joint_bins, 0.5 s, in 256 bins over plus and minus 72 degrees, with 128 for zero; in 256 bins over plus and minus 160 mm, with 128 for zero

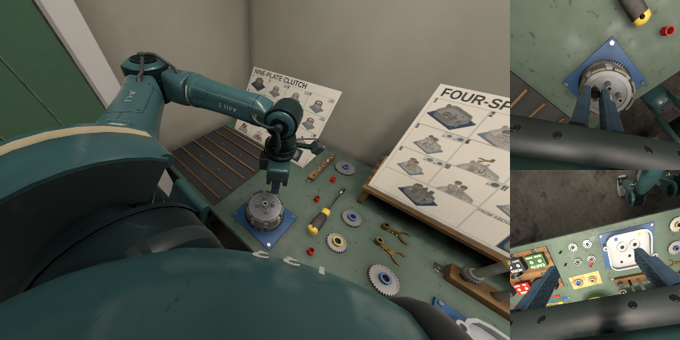R joints 119 -11 65 119 50 99 62, 190 -453 352, 0 0 -100, 0 100 0, 110. L joints 99 62 -103 131 -90 83 15, 339 220 120, 0 0 -100, -81 -58 0, 14. Torso joints 411. Base. Head 44 46. Camera 87 56 495, 50 48 -72, 69 -72 0

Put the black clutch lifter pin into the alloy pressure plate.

128 128 128 128 128 128 128 255 127 134 127 139 125 128 133 19 129 128 128 128 128 128
